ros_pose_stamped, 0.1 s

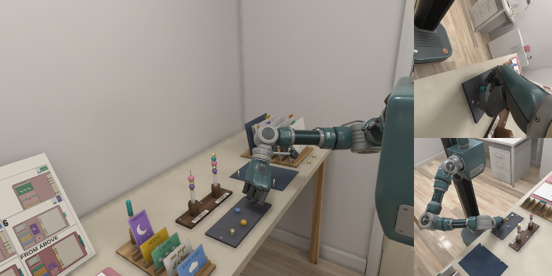R 435 -145 7, 28 17 -94, -54 84 -1, 4, tips 18 33 106, 18 61 108, 7 44 66, -10 41 58, -21 40 53. Base. Camera 91 488 480, 60 -74 -32, -79 -61 -8
pose: {position: {x: 0.4354, y: -0.1448, z: 0.0074}, orientation: {x: -0.278, y: 0.946, z: 0.044, w: 0.162}}
gripper: {position: 0.0043}
thumb: {thumb_x: 0.0181, thumb_y: 0.0329, thumb_z: 0.1057}
index: {index_x: 0.0180, index_y: 0.0606, index_z: 0.1076}
middle: {middle_x: 0.0065, middle_y: 0.0438, middle_z: 0.0663}
ring: {ring_x: -0.0099, ring_y: 0.0411, ring_z: 0.0584}
little: {little_x: -0.0213, little_y: 0.0399, little_z: 0.0531}
base: {forward: 0.0000, left: 0.0000, turn_left: 0.000}

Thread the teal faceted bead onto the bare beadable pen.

pose: {position: {x: 0.4454, y: -0.1362, z: 0.0443}, orientation: {x: -0.245, y: 0.955, z: 0.039, w: 0.163}}
gripper: {position: 0.0031}
thumb: {thumb_x: 0.0171, thumb_y: 0.0329, thumb_z: 0.1057}
index: {index_x: 0.0184, index_y: 0.0573, index_z: 0.1063}
middle: {middle_x: 0.0065, middle_y: 0.0442, middle_z: 0.0657}
ring: {ring_x: -0.0099, ring_y: 0.0420, ring_z: 0.0586}
little: {little_x: -0.0212, little_y: 0.0410, little_z: 0.0527}
base: {forward: -0.0001, left: 0.0002, turn_left: 0.000}
